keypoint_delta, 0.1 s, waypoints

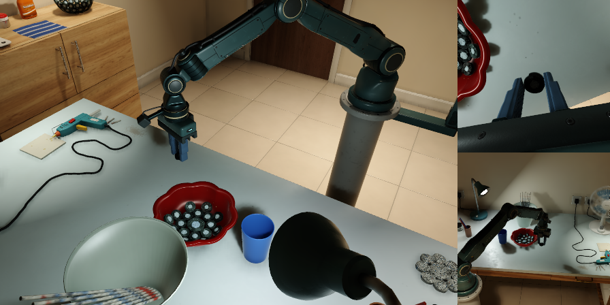R -127 617 763, 0 100 0, -67 0 74, 30. Camera 1472, 1 63 78, 100 -1 0

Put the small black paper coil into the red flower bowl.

R539498425497499504503499498
